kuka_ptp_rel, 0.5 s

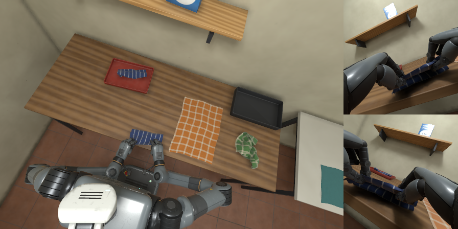R joints 40 62 -108 120 -69 -68 142, 389 -46 48, 57 44 -69, 72 12 68, 0, tips 16 37 124, 24 50 125, 6 47 124, -14 42 56. L joints -8 49 -70 121 -82 -65 122, 354 60 54, 69 -24 -69, -73 -14 -67, 0, tips 16 -36 124, 24 -49 124, 6 -47 124, -14 -43 56. Torso joints 705. Base. Camera 201 -104 1146, 35 0 -94, 30 -95 11

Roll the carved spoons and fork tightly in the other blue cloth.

R: PTP_REL {A1 -0.63, A2 -0.47, A3 -0.21, A4 -0.81, A5 -1.54, A6 -1.04, A7 0.00}
L: PTP_REL {A1 -0.11, A2 -0.33, A3 -0.50, A4 -1.39, A5 -2.32, A6 -0.77, A7 1.39}
